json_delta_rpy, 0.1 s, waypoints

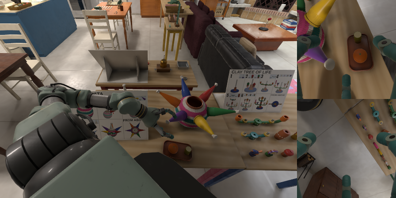R 592 -204 464, -1 0 -100, 91 -41 0, 110, tips 0 -63 147, 55 31 147, -54 31 147. L 378 200 186, 45 -65 -61, -66 -70 25, 97, tips 0 57 147, 49 -28 147, -49 -28 146. Base. Head 43 47. Camera 84 56 721, 50 46 -73, 68 -73 0

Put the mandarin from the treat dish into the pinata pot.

{"right": {"position": {"x": 0.1, "y": -0.1, "z": 0.1}, "rotation": {"roll": 0.0, "pitch": -0.1, "yaw": -0.5}, "grip": 0.78, "thumb": {"thumb_x": 0.0, "thumb_y": -0.6, "thumb_z": 0.0}, "index": {"index_x": 0.0, "index_y": -0.2, "index_z": 0.0}, "middle": {"middle_x": -0.4, "middle_y": -0.3, "middle_z": 0.0}}, "left": {"position": {"x": -17.8, "y": -2.9, "z": 5.0}, "rotation": {"roll": 19.2, "pitch": -12.6, "yaw": -22.9}, "grip": 0.69, "thumb": {"thumb_x": 0.0, "thumb_y": 0.4, "thumb_z": -0.1}, "index": {"index_x": 0.3, "index_y": -0.2, "index_z": 0.0}, "middle": {"middle_x": -0.2, "middle_y": -0.2, "middle_z": 0.0}}, "base": {"forward": 0.1, "left": -0.1, "turn_left": -0.1}}
